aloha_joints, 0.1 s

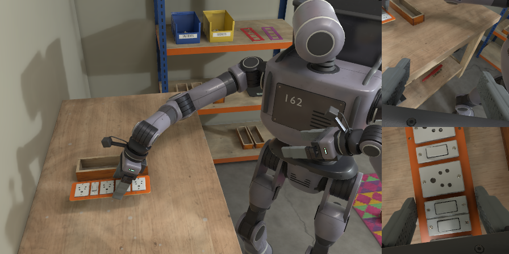R joints 69 32 -50 63 -145 94 62, 633 -380 79, 32 -33 -89, -71 -71 1, 80. L joints 50 26 -21 121 -79 87 -18, 347 52 257, -8 -88 -46, -100 9 -1, 94. Torso joints 378. Camera 1173 303 852, -67 -50 -55, -60 80 0
[0.876, 0.459, -0.367, 2.117, -1.386, 1.525, -0.317, 1.00, 1.207, 0.556, -0.881, 1.105, -2.524, 1.635, 1.078, 0.85, 0.378]

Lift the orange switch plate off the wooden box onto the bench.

[0.874, 0.460, -0.367, 2.118, -1.387, 1.524, -0.318, 1.00, 1.241, 0.470, -0.972, 0.962, -2.511, 1.538, 1.108, 0.79, 0.379]
